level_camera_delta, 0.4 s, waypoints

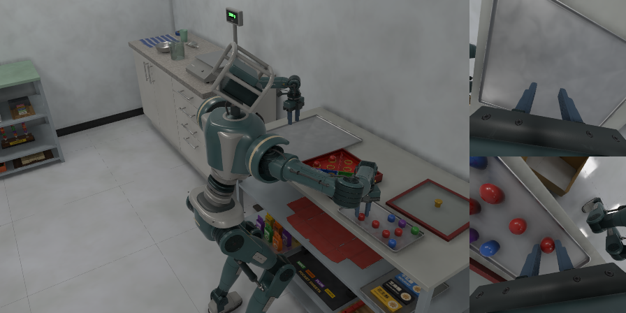R 457 1086 1315, 1 100 -1, -100 1 -2, 28. L 260 986 1961, 1 100 0, 75 -1 66, 43. Base. Camera 1118, -2 52 85, 100 5 0

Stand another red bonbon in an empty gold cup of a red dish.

R501455505500501500497 B500500500
